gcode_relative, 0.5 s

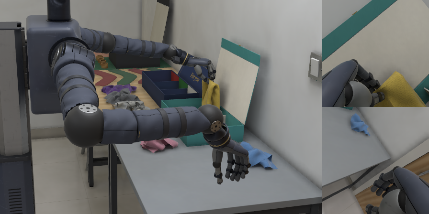R 454 -429 962, 0 0 -100, 86 51 0, 26, tips 15 26 124, 21 68 125, 4 67 125, -12 68 122, -28 69 109. L 735 460 989, 46 -14 -88, -84 26 -48, 1, tips 18 -36 125, 20 -53 126, 4 -51 126, -13 -47 122, -27 -49 110. Base. Camera -38 -1567 1556, 25 92 -31, 97 -25 2

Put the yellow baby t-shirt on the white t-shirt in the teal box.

T1 G91 G1 X0.0 Y0.0 Z0.0 A0.0 B0.0 C0.0 S26.7
T2 G91 G1 X-40.5 Y0.2 Z-18.9 A-1.4 B-4.2 C0.2 S0.0
